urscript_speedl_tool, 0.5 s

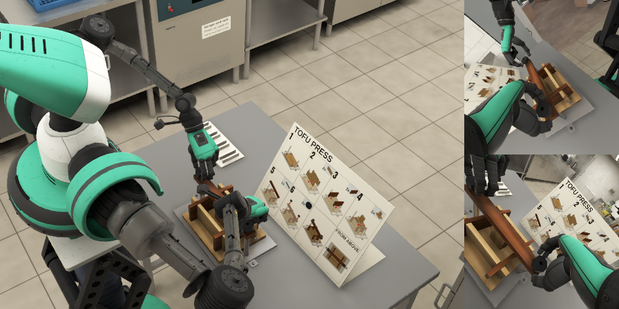R 50 1252 979, 0 100 -1, 59 0 81, 45, tips 15 17 124, 24 76 125, 6 77 125, -10 41 64, -21 39 59. L -90 1253 1187, 0 100 1, -53 -1 85, 45, tips 15 -17 125, 24 -77 125, 7 -76 125, -10 -40 65, -21 -39 59. Base. Camera 1409, 0 70 71, 100 -1 0

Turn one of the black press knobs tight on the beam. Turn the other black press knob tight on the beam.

speedl(in_tool([-0.001, 0.000, -0.001, 0.01, 0.01, -0.77]), a=5) # right
rq_move(136) # right
set_thumb([0.000, 0.000, 0.000]) # right
set_index([0.000, 0.000, 0.000]) # right
set_middle([0.000, 0.000, 0.000]) # right
set_ring([0.000, -0.002, 0.001]) # right
set_little([0.000, 0.000, 0.000]) # right
speedl(in_tool([0.002, 0.001, 0.000, 0.00, 0.02, -0.77]), a=5) # left
rq_move(137) # left
set_thumb([0.000, 0.000, 0.000]) # left
set_index([0.000, 0.000, 0.000]) # left
set_middle([0.000, 0.000, 0.000]) # left
set_ring([0.000, 0.001, 0.002]) # left
set_little([0.000, 0.000, 0.000]) # left
set_base([0.000, 0.000, 0.000])
